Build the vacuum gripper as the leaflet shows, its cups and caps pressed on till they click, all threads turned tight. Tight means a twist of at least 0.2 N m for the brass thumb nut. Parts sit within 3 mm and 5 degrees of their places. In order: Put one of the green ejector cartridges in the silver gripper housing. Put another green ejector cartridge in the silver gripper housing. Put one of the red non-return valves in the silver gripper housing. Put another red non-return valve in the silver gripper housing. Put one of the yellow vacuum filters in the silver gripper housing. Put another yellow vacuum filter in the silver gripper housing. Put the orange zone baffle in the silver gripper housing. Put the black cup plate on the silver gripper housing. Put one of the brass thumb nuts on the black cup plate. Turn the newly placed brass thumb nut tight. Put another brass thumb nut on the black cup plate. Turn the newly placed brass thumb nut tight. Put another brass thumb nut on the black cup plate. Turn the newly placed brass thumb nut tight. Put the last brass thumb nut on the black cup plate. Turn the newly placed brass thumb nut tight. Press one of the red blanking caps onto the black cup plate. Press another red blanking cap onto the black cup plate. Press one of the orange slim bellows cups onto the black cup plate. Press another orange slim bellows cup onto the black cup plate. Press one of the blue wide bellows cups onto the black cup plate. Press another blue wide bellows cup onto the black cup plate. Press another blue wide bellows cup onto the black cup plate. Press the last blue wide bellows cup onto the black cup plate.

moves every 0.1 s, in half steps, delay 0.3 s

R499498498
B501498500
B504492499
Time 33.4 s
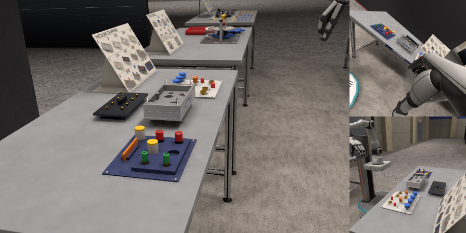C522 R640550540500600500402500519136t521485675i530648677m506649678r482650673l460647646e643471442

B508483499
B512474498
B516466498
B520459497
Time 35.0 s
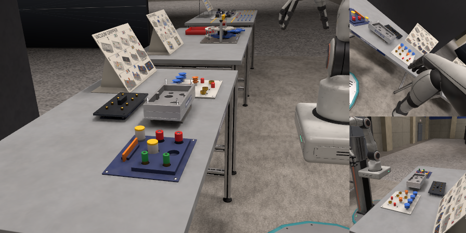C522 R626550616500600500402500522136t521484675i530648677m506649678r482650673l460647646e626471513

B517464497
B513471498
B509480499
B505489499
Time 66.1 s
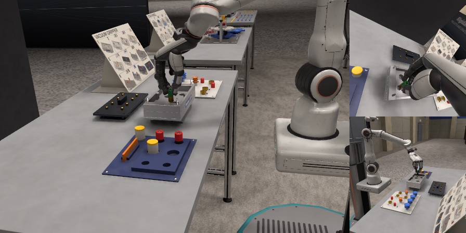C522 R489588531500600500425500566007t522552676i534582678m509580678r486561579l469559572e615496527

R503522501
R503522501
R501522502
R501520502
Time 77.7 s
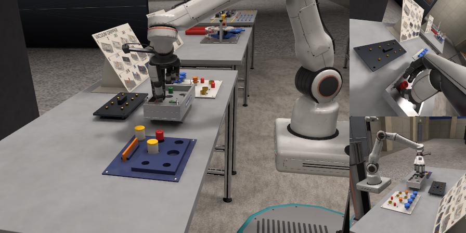C522 R478597537500600503494497600031t521541676i534595678m508591678r486558586l469556577e582501521

R506482408497444499500t500506500r500500503
R508494395497434499500r500500503
R506502391497430499500
R506512389496430500500
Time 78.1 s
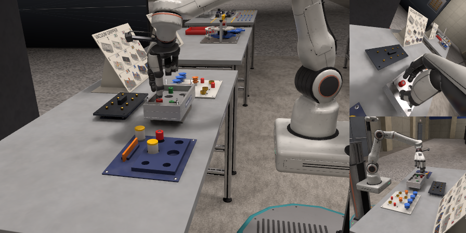C522 R478587529499600503477497597037t522535677i534593678m509593678r486557590l469556583e588499520

R506520391496432500500r500500501
R506534402496438500500
R505548417494446500500
R504552447494466502500
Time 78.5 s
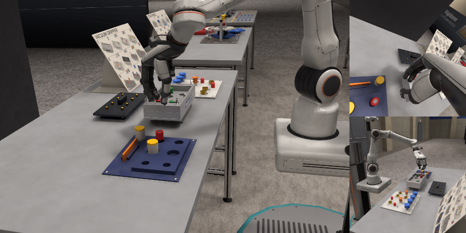C522 R479588505500600502432498574032t522540677i534593678m509593678r486557593l470555585e598497520

R502544478496484501500
R502526495
R503510501
hold
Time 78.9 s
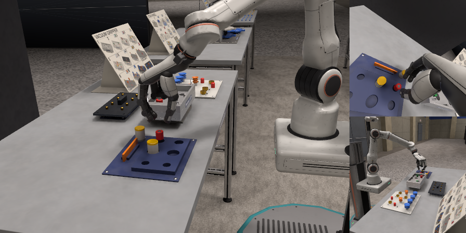C522 R480597488500600502410499543032t522540677i534593678m509593678r486557594l470555585e599497520

hold
R498514501498500501500
R498528501
R500530500
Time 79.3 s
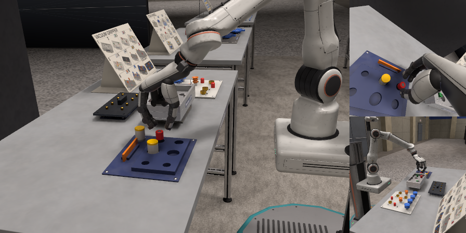C522 R480601487500600501409500541032t522540677i534593678m509593678r486557594l470555585e598497520

R500522500
R503514501
hold
hold
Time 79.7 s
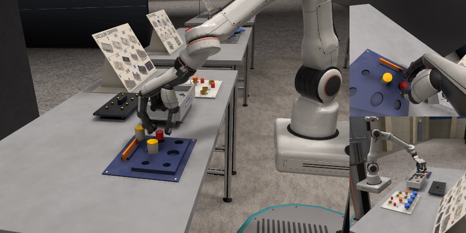C522 R480605486500600500409500541032t522540677i534593678m509593678r486557594l470555585e596497519

R501496502t499504500i500498500m500497500
Rt499506500i500496500m500495500
hold
Rt500505500i500496500m500495500
